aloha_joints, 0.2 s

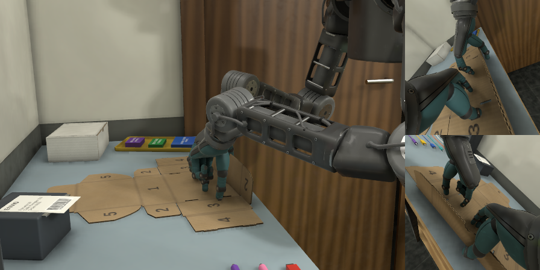R joints 9 16 -43 116 12 -80 15, 403 -7 22, -9 -6 -99, 82 56 -11, 60, tips 15 12 125, 21 88 126, 4 88 125, -12 89 122. L joints 4 36 -30 119 46 -65 -21, 408 117 18, 1 1 -100, -51 86 0, 28, tips 16 -21 125, 14 -84 127, 6 -44 70, -10 -40 62. Torso joints 419. Base. Camera 366 1053 349, 6 -97 -21, -100 -6 -2
[0.077, 0.635, -0.527, 2.070, 0.804, -1.143, -0.362, 0.29, 0.016, -0.021, 0.125, 0.014, -0.084, 0.127, 0.006, -0.044, 0.070, -0.010, -0.040, 0.062, 0.164, 0.284, -0.759, 2.017, 0.203, -1.400, 0.253, 0.63, 0.015, 0.012, 0.125, 0.021, 0.088, 0.126, 0.004, 0.088, 0.125, -0.012, 0.089, 0.122, 0.419, 0.000, 0.000, 0.000]

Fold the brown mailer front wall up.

[0.076, 0.644, -0.529, 2.076, 0.802, -1.167, -0.353, 0.24, 0.016, -0.019, 0.125, 0.016, -0.076, 0.127, 0.006, -0.044, 0.069, -0.010, -0.040, 0.061, 0.149, 0.288, -0.766, 1.997, 0.195, -1.373, 0.253, 0.64, 0.014, 0.011, 0.125, 0.021, 0.088, 0.126, 0.004, 0.088, 0.125, -0.012, 0.090, 0.122, 0.418, 0.000, 0.000, 0.000]
